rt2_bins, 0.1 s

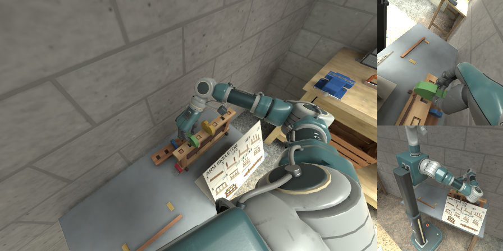R 409 -188 294, -7 -2 -100, -22 98 -1, 12, tips 15 32 124, 24 58 126, 7 59 125, -10 43 56, -22 42 51. Base. Head -27 56. Camera 117 -37 866, 50 -25 -83, -45 -89 0

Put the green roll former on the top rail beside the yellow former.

0 128 128 122 128 128 128 254 128 128 128 128 128 128 128 128 128 128 128 128 128 128 128 128 128 128 128 128
